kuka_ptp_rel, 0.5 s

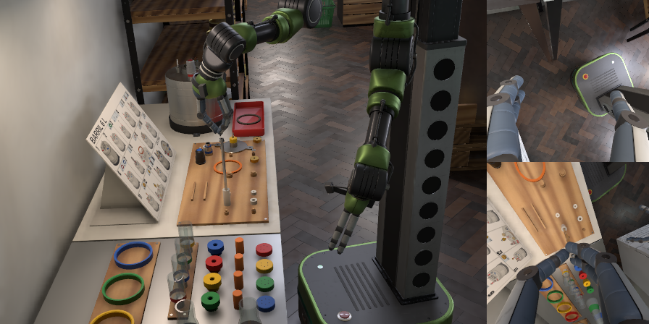R joints -43 27 69 -32 -86 -106, 520 133 247, -10 7 -99, -85 51 12, 0, tips 0 -7 146, 12 5 147, -12 10 147. L joints 58 -5 64 15 -107 -8, 240 340 12, 21 -27 -94, -52 -84 12, 126, tips 0 75 145, 12 -74 147, -12 -74 147. Torso joints 817. Base. Camera 670 1498 868, -14 -87 -47, -98 19 -6

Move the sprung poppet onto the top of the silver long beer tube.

R: PTP_REL {A1 -0.03, A2 -0.12, A3 -0.90, A4 -0.04, A5 0.86, A6 0.57}
L: PTP_REL {A1 -0.02, A2 -0.04, A3 0.07, A4 0.01, A5 -0.01, A6 0.02}
